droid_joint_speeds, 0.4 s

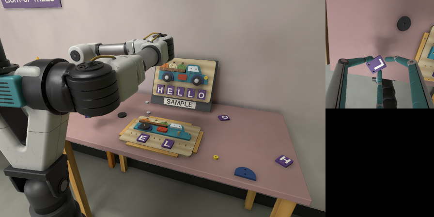R joints 99 19 -96 102 -87 85 25, 435 55 84, 1 0 -100, -53 -85 0, 44, tips 0 -30 199, 21 13 198, -27 16 199. Torso joints 292. Base. Camera -341 -427 546, 87 14 -47, 15 -99 -1

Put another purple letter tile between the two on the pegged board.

[0.04, 0.45, -0.05, 0.41, -0.03, -0.04, 1.04, 0.83, 0.000, 0.000, 0.000, 0.000, 0.000, 0.000, 0.000, 0.000, 0.000, 0.001, 0.000, 0.000, 0.000]
